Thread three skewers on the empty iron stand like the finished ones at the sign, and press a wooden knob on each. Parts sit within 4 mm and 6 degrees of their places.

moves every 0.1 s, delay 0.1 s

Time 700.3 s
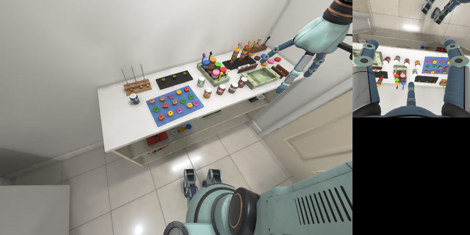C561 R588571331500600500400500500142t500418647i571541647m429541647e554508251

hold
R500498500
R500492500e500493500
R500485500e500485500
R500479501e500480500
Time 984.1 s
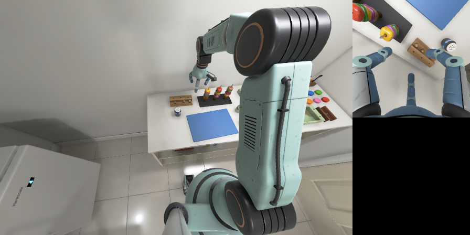C560 R532635386501600507404503472076t500448647i537521647m462522647e544527308

R489553499501481500500t500511500i489494500m511494500
R495552499502482500500t500512500i489494500m511494500
R496546499502484500500t500512500i490494500m511494500
R497537499501487500500t500513500i495497500m505497500
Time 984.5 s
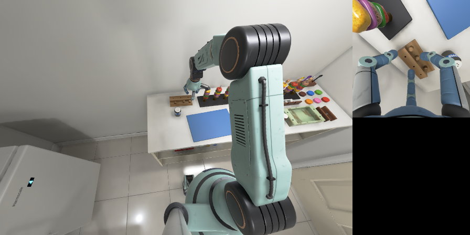C560 R527656386499600508415504447049t500461647i525514647m475515647e540536314

R498529500501491500500t500513500i496498500m505497500
R500518501501495500500t500507499i498499499m502499499
R500510500i493496498m507496498
R500503500t500505500i499499500m501499500
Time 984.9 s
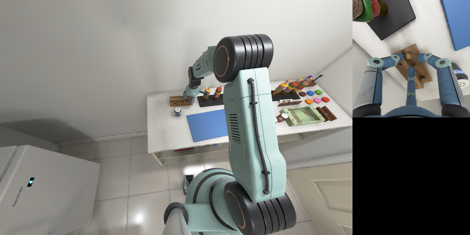C560 R526667386499600509422505437032t500474646i520511646m480511647e539543319

Rt500503499i497498499m503498499
Rt500506499i495497498m505497498
Rt500501500i502501500m498501500
Ri503502501m497502501
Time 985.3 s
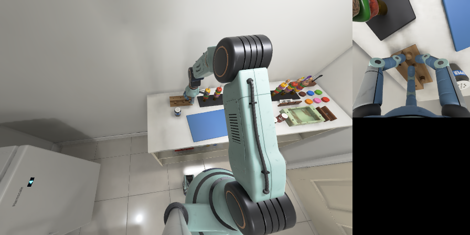C560 R526667386499600509422505437021t500478646i515508645m485509645e539543319

hold
hold
R501504500
R502509499
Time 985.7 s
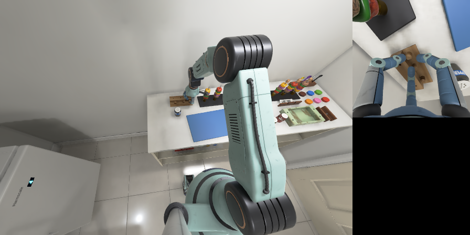C560 R526668386499600509422505437027t500478646i519511646m481511646e539543319

R502515499501500500500
R501517500
R500513500
R500507500
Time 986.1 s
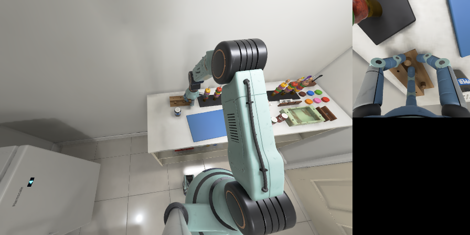C560 R526674385499600510422505438028t500478646i519511646m481511646e539546321

hold
hold
R500500500
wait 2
Rt500504500i496498500m504498500
hold
Rt500504500i496498500m504498500
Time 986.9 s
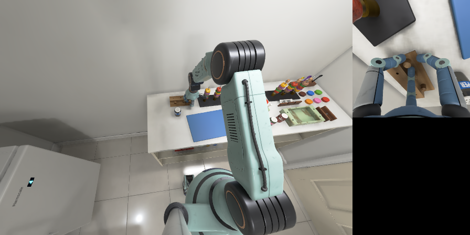C560 R526675385499599510422505438027t500478646i518511646m482511647e539547322

Rt500504500i496498500m504497500
Rt500501500i500499500m501499500
Rt500503498i496498498m505497497
Rt500506497i493496496m508495495
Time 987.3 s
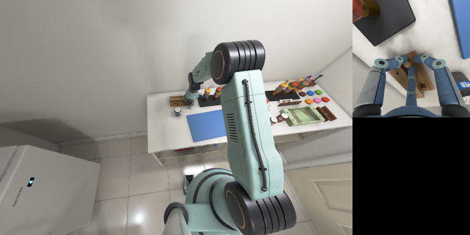C560 R526675385499599510422505438018t500482647i514508646m485509647e539547322

hold
Rt500506498m506494497
Rm504493498
hold
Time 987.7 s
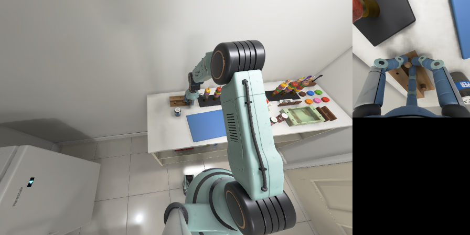C560 R526675385499599510422505438011t500483646i508505643m488510645e539547322

Rm503492497
hold
R500498500
R500493500
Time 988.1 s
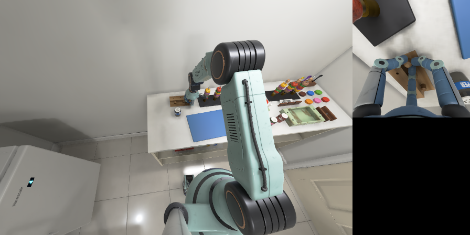C560 R526675385499599510422505438011t500483646i507504643m488509646e539547322

R500487500500501500500
R500481500500503500500
R502477500500507500500
R505474501500512500500
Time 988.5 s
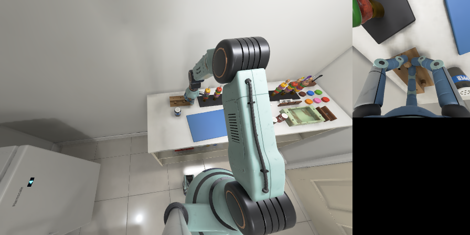C560 R526670385499599510421505439011t500483646i507504643m488509646e539544320

R507474501499516500500m503492497
R509473502499518500500
R510472503500519500500
R512474502500519500500
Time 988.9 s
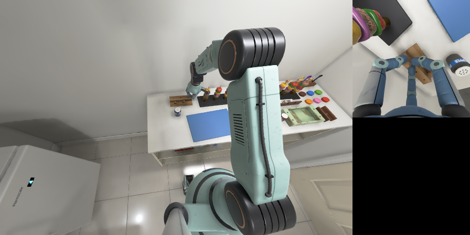C560 R529658386501600510409505458011t500483646i507504643m487509646e541538316

R515475503500519500500
R516475504500518500500
R517475504500518500500
R518477504500519500500t500507497m503492497
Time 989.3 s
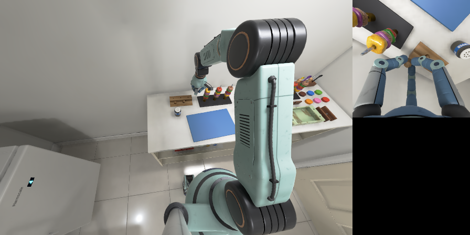C560 R536647387503599509401505485011t500483646i507504643m487509646e544532312

R519478504499519500500
R519478504499519500500
R519479504500518499500
R519481504500517499500
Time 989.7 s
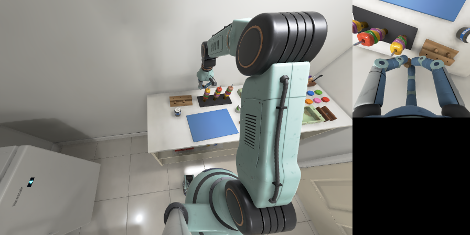C560 R543637389506600508401505513012t500483646i507504643m486508646e547529310

R516485503500514500500
R513490503500511500500
R510495502500508500500
R505499501500504500500
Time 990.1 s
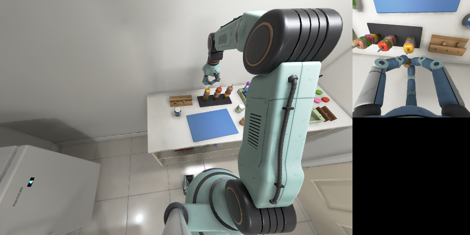C560 R551630390508600506406505534012t500483646i507504643m486508646e550528309

R502501501500502500500
hold
hold
hold
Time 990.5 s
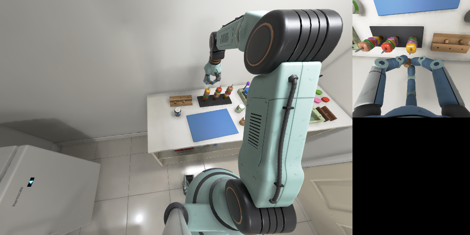C560 R552630391508600506408505538012t500483646i507504643m486508646e551529309

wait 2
R500501499
R500503498
R500504497
R499504497
R499504497
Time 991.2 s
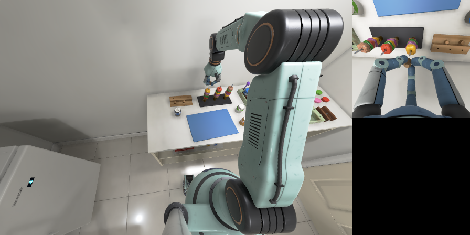C560 R552631390508600506408505538012t500483646i507504643m486508646e551528309

R500504498
R500505499
R500505500
R500505500
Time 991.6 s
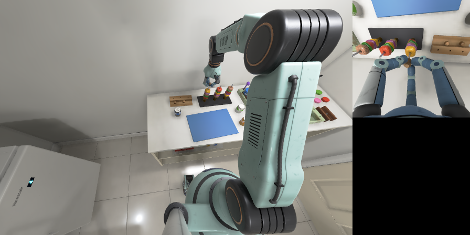C560 R552633389508600506408505538012t500483646i507504643m486508646e550529309

R500505500
R500505499
R500504500
hold
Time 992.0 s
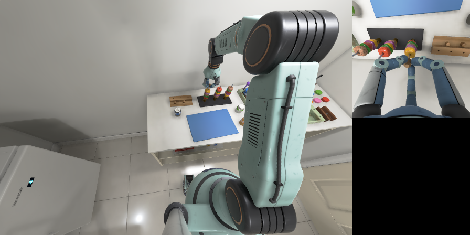C560 R552635389508600506408505538012t500483646i507504643m486508646e550529310

R500502500
R500503500
R500503500
R500503500
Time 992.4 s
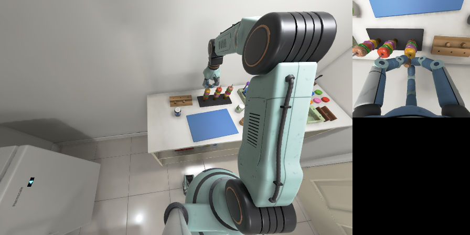C560 R552636389508600506408505538012t500483646i507504643m486508646e550530310

R500503499
R500503500
R500501500
hold
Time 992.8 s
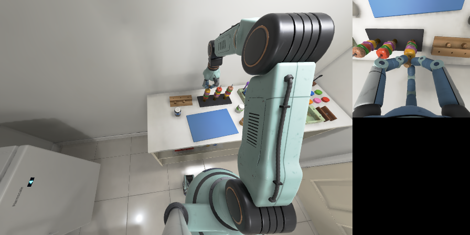C560 R552638389508600506408505538012t500483646i507504643m486508646e550530311

hold
Rt500504498m502496499
Rt500500501m501500500
Rt500498500i502501500m498501500
Rt500496500i504502501m496502500
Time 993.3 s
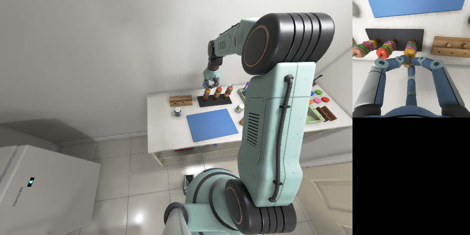C560 R552638389508600506408505538012t500483646i507504643m486509647e550530310

Rt500489499i512507502m490505500
Rt500482500i520511503m484509500
Rt500486500i518511503m487507500
Ri513508502
